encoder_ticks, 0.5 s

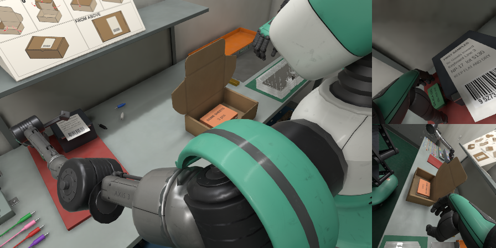R joints 65 64 -43 70 108 -96 -76, 497 -410 1002, 0 0 -100, 16 99 0, 32, tips 15 24 124, 21 70 126, 4 70 125, -13 71 121, -27 73 109. L joints 64 27 -30 30 43 -44 -5, 711 416 828, 6 0 -100, -99 -12 -6, 88, tips 16 5 124, 21 -98 126, 4 -97 125, -13 -99 122, -28 -100 105. Torso joints 270. Base. Camera -64 349 1470, 62 -41 -67, -58 -82 -3
2785,2781,1562,2845,3273,959,1180,32,15,24,124,21,70,126,4,70,125,-13,71,121,-27,73,109,2772,2359,1712,2391,2533,1547,1992,88,16,5,124,21,-98,126,4,-97,125,-13,-99,122,-28,-100,105,270,0,0,2048

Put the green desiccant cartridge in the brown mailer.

2786,2780,1561,2844,3272,959,1180,31,15,24,124,21,71,125,4,70,125,-13,71,121,-27,73,109,2773,2357,1713,2385,2534,1552,1988,71,15,-4,125,21,-91,125,4,-87,125,-13,-90,122,-28,-103,103,270,0,0,2048
